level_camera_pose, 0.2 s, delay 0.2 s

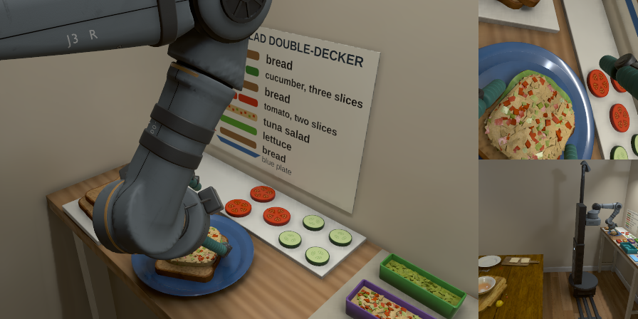R -74 453 575, 9 64 76, 6 -77 64, 116. Camera 507, 0 49 87, 100 -1 0
R481613394509564576506423564116

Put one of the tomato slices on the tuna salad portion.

R482608394509565576507424565109
